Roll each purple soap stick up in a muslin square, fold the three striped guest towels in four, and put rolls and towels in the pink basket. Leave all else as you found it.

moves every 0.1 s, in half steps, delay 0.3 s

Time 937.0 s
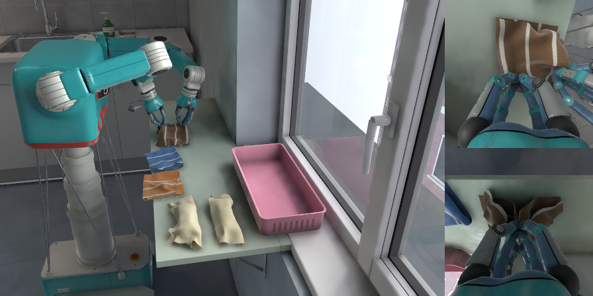C528 R435675635529596505555479581001t500491625i509500625m500505624r494500623e444589573 L457675638473596496445481419003t500507624i508500623m500491623r491500624e430612698

R499462497500496504500 L499460502501496498500
R499458497500496504500 L497456501501496498500
R499460497498496504500 L497458501500496496500
R499462497498494504500 L496462503500494496500
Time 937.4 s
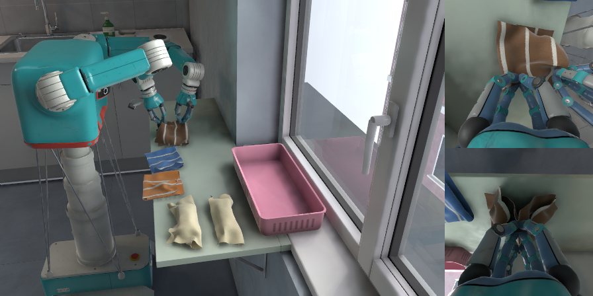C528 R435670635527596505553480582001t500491625i509500625m500505624r494500623e444586570 L457670638474596495446481418003t500507624i508500623m500491623r491500624e430609700

R500468496498492504500 L496468503501490498500
R504476493498484504500 L496474503501484498500
R504484491498476504500 L496480504501478498500
R503488490498474504500e506494479 L495486506501474498500
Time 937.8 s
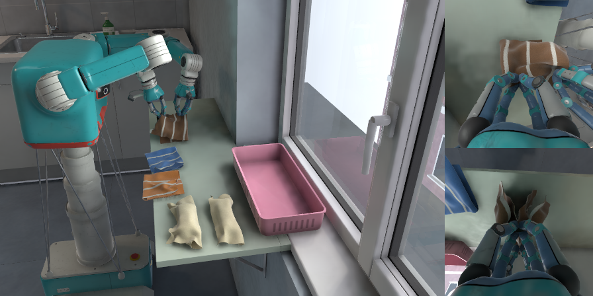C528 R436662634525597506550482584001t500491625i509500625m500505624r494500623e445582567 L456662639477597495449483415003t500507624i508500623m500491623r491500624e429605702

R504490488499474502500e505494480 L494490504501472498500
R506490487499474502500e507498477 L493492505503472499500
R506492487499474502500e508500475 L493492505503474499500
R505492489499472502500 L493492505501474498500
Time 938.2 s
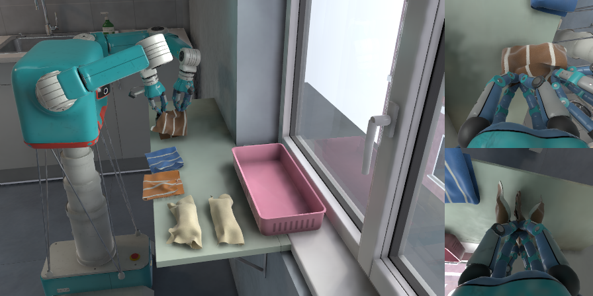C528 R437659632521597509535484592001t500491625i509500625m500505624r494500623e446581562 L456659640479597491465484408003t500507624i508500623m500491623r491500624e427602705

R505490489499472502500 L493490505501472498500
R504492488499474502500 L494492504501472498500
R506492487499474502500 L494492504501474498500
R505492489496474503500 L494492504501474498500
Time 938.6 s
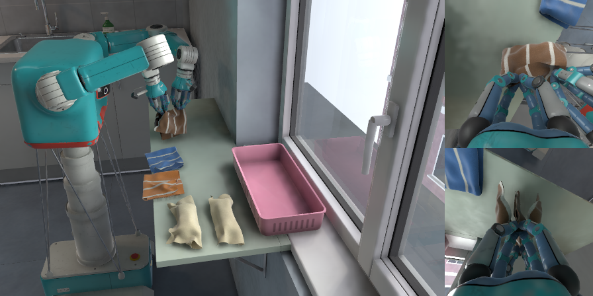C528 R438658629518598512515485598001t500491625i509500625m500505624r494500623e448581557 L455657641482598488484486402003t500507624i508500623m500491623r491500624e426601709

R507492490497474501500e502504492 L493492505501474498500e492486512
R506494492499472502500e504504482 L491492504501474498500
R505494489499472502500e504502478 L492492503501472498500
R507494490499474502500 L492494503500472500500
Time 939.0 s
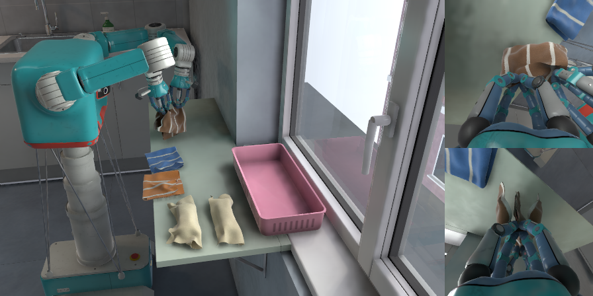C528 R440657627514598514496486599001t500491625i509500625m500505624r494500623e449582552 L454656641486598486505486401003t500507624i508500623m500491623r491500624e424599712

R508494493500474500500 L492494503500474500500r537500466
R508496493500474500500 L492496503502474501500i464500467
R508496493500472500500m500464465 L493496501502472501500
R508496493500472500500 L491496500500474500500
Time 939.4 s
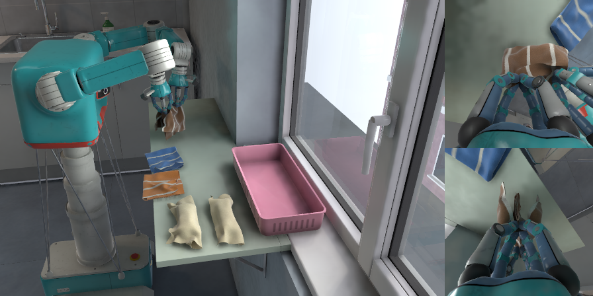C528 R442656625510598516475486596001t500491625i509500625m500505624r494500623e450583548 L452655642490598483525486404003t500508624i507500623m500491624r491500624e423597714

R510496494500474500500 L490496502500474500500
R510498494498474499500 L488496501500472500500
R510498494498472499500 L491496500500472500500
R510498494499472502500 L491498500500474500500
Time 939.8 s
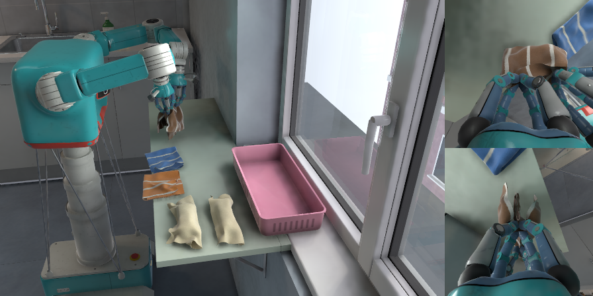C528 R444655624506598519456486589001t500491625i509500625m500505624r494500623e451585544 L451655642494598482544487411003t500508625i507500623m500491624r492500624e421596716

R510498494499474502500 L489498499501474498500
R510496494500474500500 L489496499503474499500
R510496494500474500500 L490496502502474501500
R510498494500472500500 L490496502500472500500
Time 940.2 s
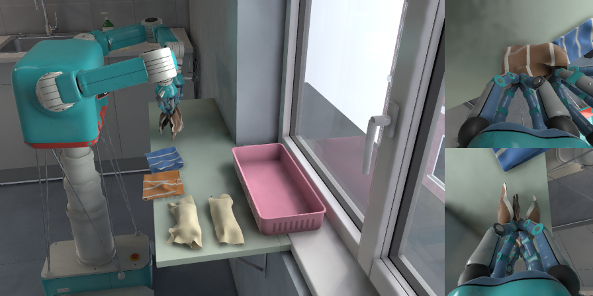C528 R447656623502598519439486578001t500491625i509500625m500505623r494500623e452587542 L449655642498598481561486422003t500508625i507500623m500491624r492500623e420595718

R510498494498474499500e500500496 L490496502500474500500
R507498495498480499500 L492498503502480501500
R504498493498486499500 L494498504502486501500m500537466
R501500494498492499500
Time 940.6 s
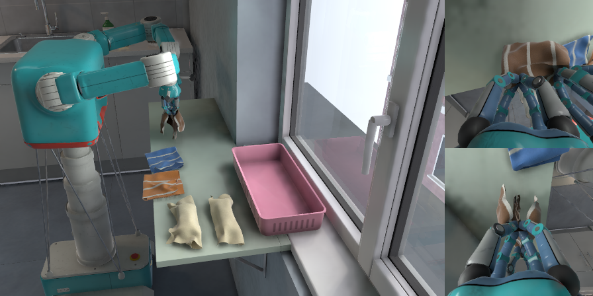C528 R449655622499598520426486565001t500491625i509500625m500505623r494500624e452589540 L448655642501598481575486435004t500508625i507500623m500491624r492500623e420594718

R501500494
hold
hold
hold
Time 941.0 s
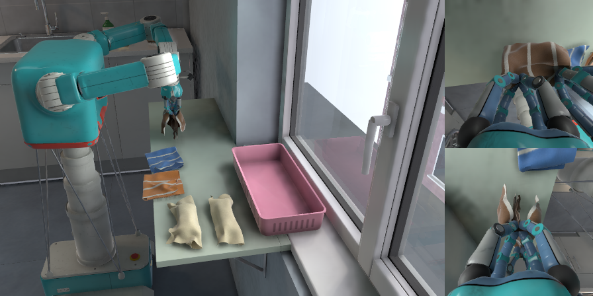C528 R450655622497598519418486556001t500491625i509500625m500505623r494500624e452589540 L447655641503598481581486443004t500508625i507500623m500491624r492500623e419594719

hold
hold
hold
hold
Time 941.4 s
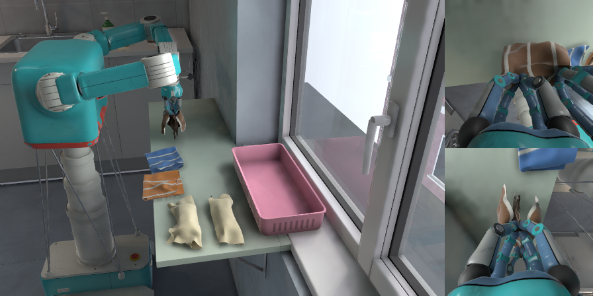C528 R450655622497598520418486556001t500491625i509500625m500505623r494500624e452589540 L447655642503598481581486443004t500508625i507500623m500491624r492500623e419594719

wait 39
R498500495 L496498503
R490500493497500501500 L488498501
R481500493498500504500 L479496501501500503500
R471498490498502504500 L470496501500498504500
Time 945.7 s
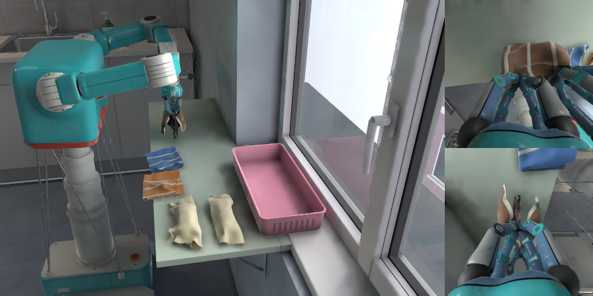C528 R450655622497598520418486556001t500491625i509500625m500505623r494500623e452589540 L447655641503598481581486443004t500508625i507500623m500491624r492500623e419594719

R463498488498502504500 L462498499499500506500
R461498489497500505500 L459498497499500506500
R461500489499500506500 L460496496499500506500e496492503
R461500489499500506500 L460496496499500506500
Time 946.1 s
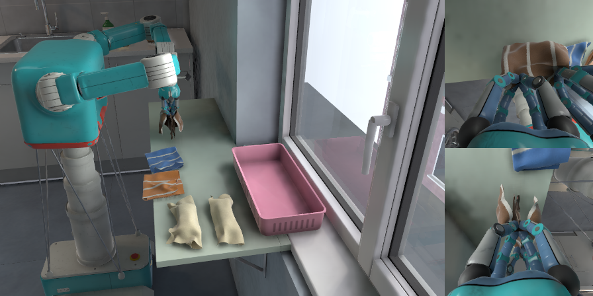C528 R445655621494598520419484556001t500491625i509500625m500505623r494500623e452589539 L442655641501598480582488444003t500508625i507500623m500491624r492500623e419594719

R461498489497500505500 L459496497499502506500
R460498491497500505500 L459498497499502506500
R460500491499500506500 L460498496499500506500
R458500490499502506500e499496502 L458498495499500506500
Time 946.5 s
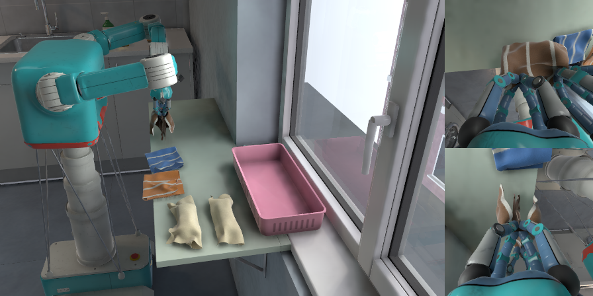C528 R437655619490597520420480556001t500491625i509500625m500505623r494500623e452589538 L434655639497598479583490445004t500508625i507500623m500491624r492500623e418593720

R460498491497502505500e500494500 L458498495498500508500
R460498491497500505500e500496500 L460498496
R460500491499500506500 L460498496499502506500i465500468
R460502491499500506500 L461498494498502508500
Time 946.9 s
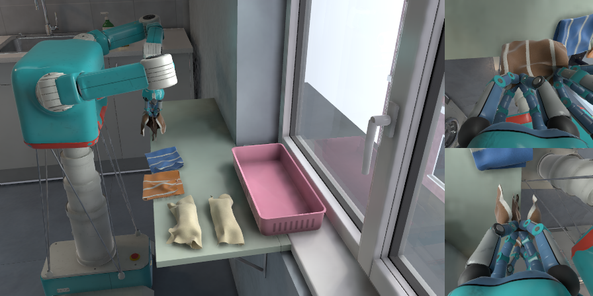C528 R428655618485597520421477557001t500491625i509500625m500505623r494500623e452589539 L425655637493597477583493445004t500508625i507500622m500491624r492500623e418593720

R462504492498500508500 L461502494498500508500
R463510493497500510500 L462508495497502510500
R466516492497500514500 L466514496497502514500
R472522493497500514500 L472520497497500514500
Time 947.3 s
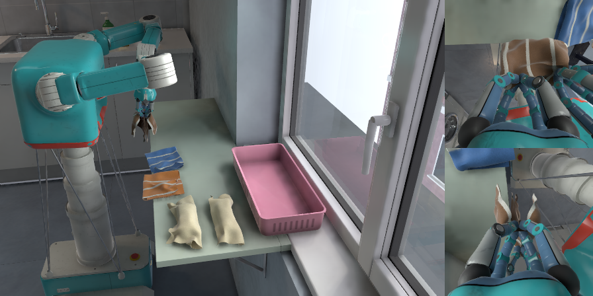C528 R420656617481596520422473556001t500491625i509500625m500505623r494500623e452590539 L417656636488596476583496445004t500508625i507500622m500491624r492500623e418594720

R479528494496500513500 L479526498498500513500
R487532496496500512500 L485530499499502511500
R493534496498500508500 L493534501498502508500
R499536497497500505500 L497536501498502508500
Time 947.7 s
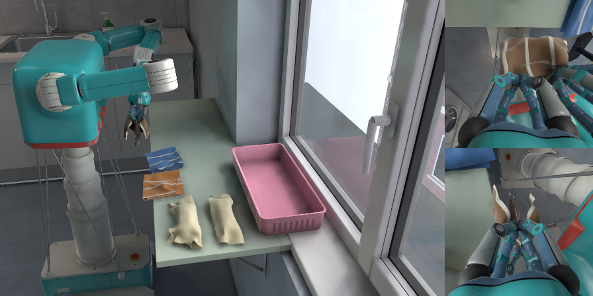C528 R414659616473594519424467556001t500491625i509500625m500505623r494500623e453594539 L411659635481595474584502445004t500508625i507500622m500491624r492500623e419598720

R503536499496502507500e502524501 L503534504498502508500
R509532500498502508500 L510528503498500508500
R517524502498500508500 L518524504500500509500
R526518502497500510500 L526518506500502509500
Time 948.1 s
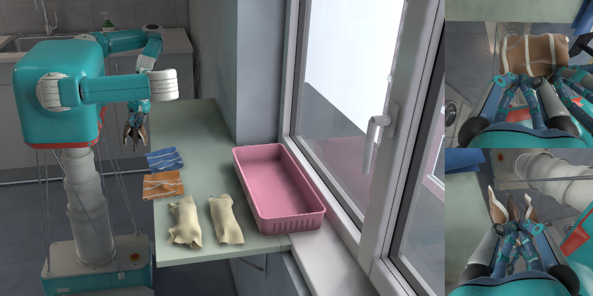C528 R413668616465592517427462557001t500491625i509500625m500505623r494500623e454602540 L409668635473592472583507445004t500508625i507500622m500491624r492500623e419606720

R531512504497500510500 L532512507497502510500
R536510504497500510500 L535510506497502510500
R536510504497500510500 L537510507497500510500
R536510504497500510500 L537510507499500511500
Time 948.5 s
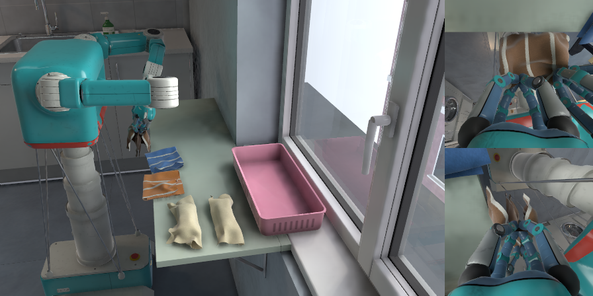C528 R417673616459590516430457558001t500491625i509500625m500505623r494500623e454608539 L414673636467590472582513445004t500508625i506500622m500491624r492500623e419610720

R537510507497500510500 L537508507499502511500
R537510507497500510500 L537508507497502510500
R536510504496500509500 L537510507497500510500
R536510504496500507500 L535510506498500508500
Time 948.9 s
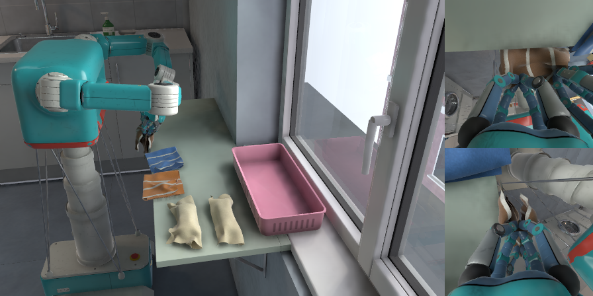C528 R425676618452586515434453558001t500491625i509500625m500505623r494500623e453613540 L422675637460587470581518445004t500508625i506500622m500491624r492500623e420614719

R535510506499500506500e497510514 L535510506499502506500e511506483
R535510506499502506500 L537510507499502506500
R535510506497500505500 L538510505499500506500
R535510506497500505500 L535510506499500506500
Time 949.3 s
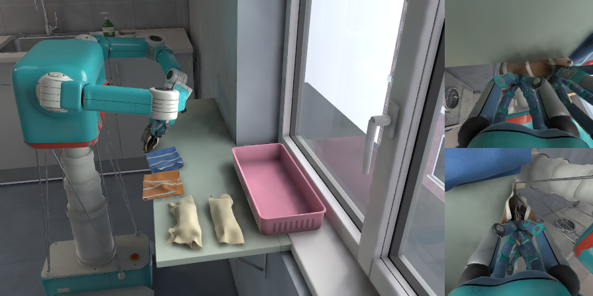C528 R433678619446583513437449559001t500491625i509500625m500505623r494500623e453617543 L430678638454583469580523444004t500507625i506500622m500491624r491500623e421617716

R537510507499500506500 L535510506499500506500
R535510506499500506500 L535510506497500505500
R535510506499500506500 L535510506497500505500
R535510506 L535510506500500504500
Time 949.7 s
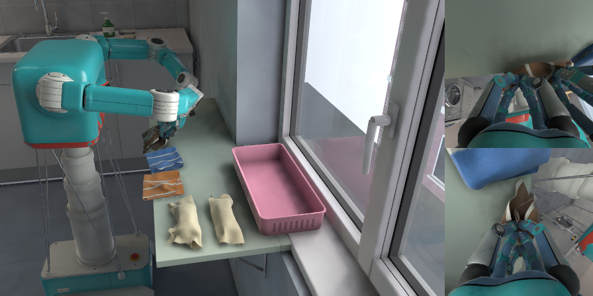C528 R442681621442580513440447560001t500491625i509500625m500505623r494500623e452620547 L438681640450581469578527444004t500507625i506500622m500491624r491500623e423619712

R533508505499500502500 L535508506
R527504504 L527506504
R518502504 L519502503500500500500
R508500502 L508500502
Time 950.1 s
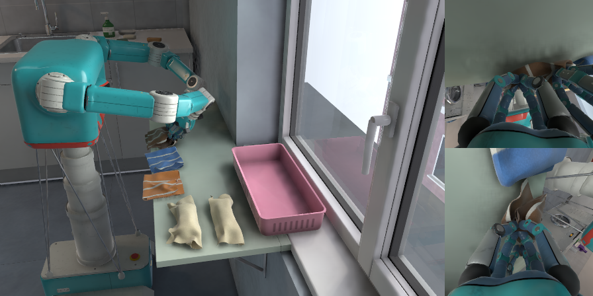C528 R450684622439578512442445560001t500491625i509500625m500505623r494500623e450623554 L446684641446578468577530444004t500507625i506500622m500491624r491500623e425622706

hold
hold
hold
hold
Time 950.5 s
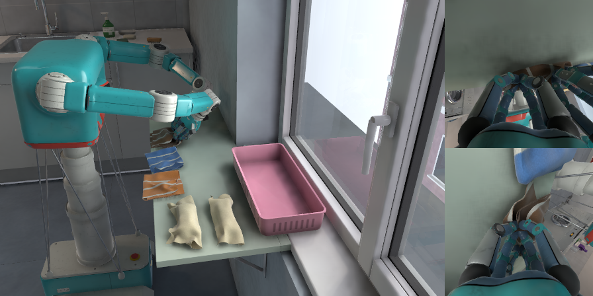C528 R453685623438578512442445560000t500491625i509500625m500505623r494500623e449624557 L450685642446578468577530444004t500507625i506500622m500491624r491500624e426623704

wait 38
R504498502501500498500 L502498501501500498500
R507500504501500494500 L507498504500500496500
R511500505502500492500 L511498505502500492500
R513500506503500490500 L512498508503500490500
R514498507501500489500e501486507 L513500509501500489500
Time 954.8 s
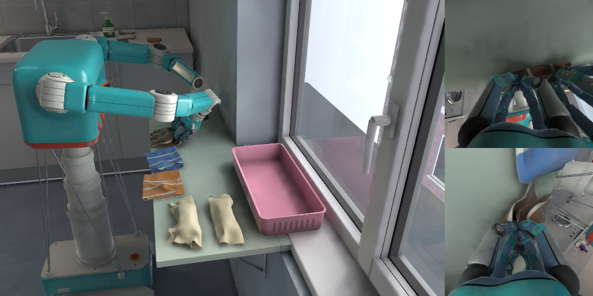C528 R454685623440579512441446560000t500491625i509500625m500505623r494500623e449624557 L451685642448579468577529444004t500507625i506500622m500491624r491500623e426622705

R514498507501500489500 L513500509501500489500
R511500505502500492500 L511498505502502492500
R505500503501500494500 L507498504
R502498501 L502498501501500498500
